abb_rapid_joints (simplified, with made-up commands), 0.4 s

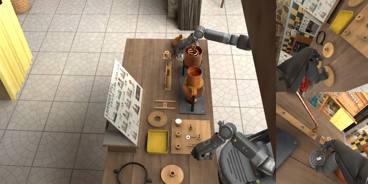R joints 12 53 12 70 59 -57 -16, 457 -629 28, 4 -1 -100, 98 -17 4, 56, tips 15 10 124, 24 79 125, 6 84 125, -10 41 66, -21 40 59. L joints 56 52 -53 112 34 -84 32, 518 287 146, 6 34 -94, -99 17 0, 14, tips 17 -27 106, 18 -68 108, 6 -44 74, -10 -40 66, -22 -39 60. Torso joints 276. Base. Camera 830 1100 1636, -1 -66 -75, -99 8 -5
T_ROB_R: MoveAbsJ [11.6,53.4,12.3,69.5,58.6,-57.0,-16.4], v10, fine, tool0;
T_ROB_R: g_MoveTo 56.4;
T_ROB_R: Set_thumb [14.9,10.2,124.4];
T_ROB_R: Set_index [23.9,79.0,125.2];
T_ROB_R: Set_middle [6.3,84.1,125.3];
T_ROB_R: Set_ring [-9.7,40.6,65.6];
T_ROB_R: Set_little [-21.5,39.5,59.2];
T_ROB_L: MoveAbsJ [55.8,51.9,-53.5,112.0,34.3,-84.3,31.6], v10, fine, tool0;
T_ROB_L: g_MoveTo 13.9;
T_ROB_L: Set_thumb [17.3,-26.7,106.4];
T_ROB_L: Set_index [17.5,-67.6,107.6];
T_ROB_L: Set_middle [6.4,-43.6,74.1];
T_ROB_L: Set_ring [-9.6,-40.4,65.9];
T_ROB_L: Set_little [-21.6,-39.5,59.6];
Set_torso [275.6];
Set_base [0.0,0.0,0.0];

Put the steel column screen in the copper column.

T_ROB_R: g_MoveTo 43.2;
T_ROB_R: Set_thumb [14.9,16.5,124.4];
T_ROB_R: Set_index [23.9,71.0,125.2];
T_ROB_R: Set_middle [6.3,76.0,125.4];
T_ROB_R: Set_ring [-9.7,40.6,65.7];
T_ROB_R: Set_little [-21.3,39.5,59.3];
T_ROB_L: g_MoveTo 14.0;
T_ROB_L: Set_thumb [17.2,-26.5,106.4];
T_ROB_L: Set_index [17.5,-67.6,107.5];
T_ROB_L: Set_middle [6.4,-43.6,74.2];
T_ROB_L: Set_ring [-9.6,-40.5,65.9];
T_ROB_L: Set_little [-21.5,-39.5,59.6];
